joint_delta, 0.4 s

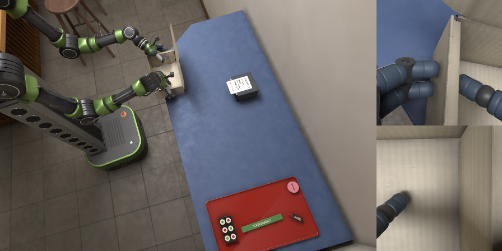R joints -1 8 97 35 -84 89, 592 -159 21, 35 -8 -93, -7 -100 6, 66, tips 0 -42 143, 12 42 141, -12 41 143. L joints -9 5 92 56 -56 65, 644 44 41, 71 -19 -67, -9 -98 18, 14, tips 0 22 127, 12 -8 130, -12 -11 131. Torso joints 664. Base. Camera 569 -819 1137, 3 35 -93, 94 -33 -9

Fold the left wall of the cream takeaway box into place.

R491501481474511500501t500498502i500498500m500500500 L498509498491464492486t500497499i500503498m500505498 B500500500
